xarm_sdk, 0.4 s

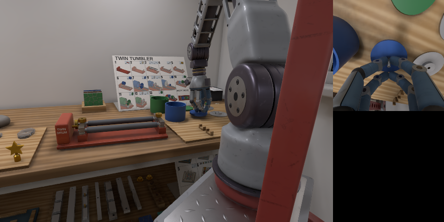R 620 -351 49, -17 3 -98, -17 -99 0, 1, tips 18 -7 146, 18 10 146, -18 6 146, -18 -5 146. Base. Camera 205 420 290, 60 -75 -28, -78 -63 3
arm.set_servo_cartesian([619.9, -351.0, 48.9, -179.9, 10.0, -9.5])
arm.set_gripper_position(7)
arm.move_thumb(18.3, -7.2, 146.4)
arm.move_index(18.4, 9.8, 146.1)
arm.move_middle(-18.4, 6.4, 145.9)
arm.move_ring(-18.4, -5.4, 145.8)
base.move(0.0, 0.0, 0.0)

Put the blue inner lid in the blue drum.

arm.set_servo_cartesian([623.9, -342.0, 106.4, -179.9, 10.0, -9.5])
arm.set_gripper_position(0)
arm.move_thumb(18.2, -3.0, 145.0)
arm.move_index(18.4, 4.6, 143.7)
arm.move_middle(-18.4, 0.7, 144.0)
arm.move_ring(-18.4, -0.3, 143.7)
